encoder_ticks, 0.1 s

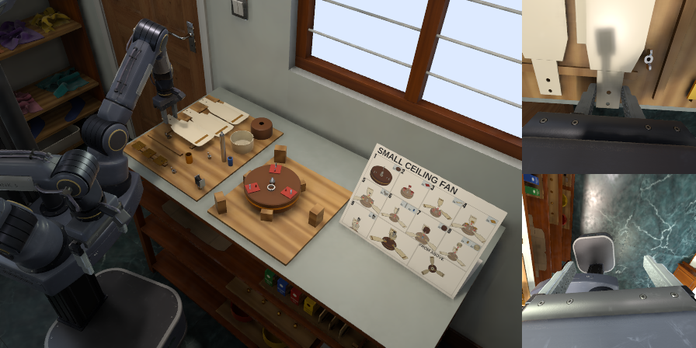R joints -4 7 15 90 -21 90 20, 395 -205 400, 0 0 -100, 0 -100 0, 110. L joints 77 32 -31 96 30 39 -140, -5 631 54, -1 0 -100, -31 -95 0, 40. Torso joints 576. Base. Camera 948 -627 1201, -29 66 -69, 92 39 -1
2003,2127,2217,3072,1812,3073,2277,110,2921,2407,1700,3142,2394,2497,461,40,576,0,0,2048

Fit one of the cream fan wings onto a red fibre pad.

2004,2127,2217,3072,1813,3073,2276,110,2863,2343,1657,3146,2347,2557,553,0,576,0,0,2048
